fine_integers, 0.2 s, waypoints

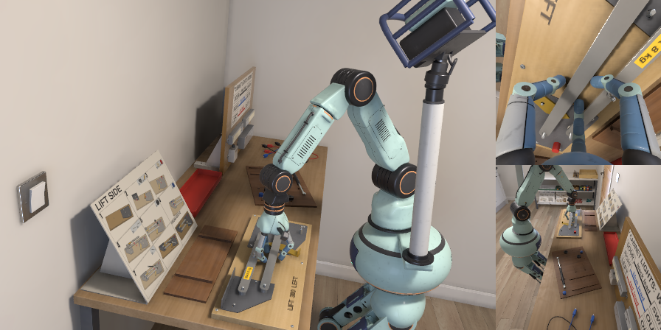R 331 272 42, -6 0 -100, 100 -1 -6, 44, tips 0 -31 147, 25 16 146, -25 16 146. Base. Camera 247 1396 784, 15 -91 -38, -98 -20 9
33073,27188,4201,-21992,-21845,589,4424,0,-3103,14695,2525,1571,14608,-2510,1568,14628,0,0,0

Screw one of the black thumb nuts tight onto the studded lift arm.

33005,26832,6101,-21802,-22039,595,4578,0,-3113,14693,2652,1616,14606,-2642,1611,14626,-9,1,1
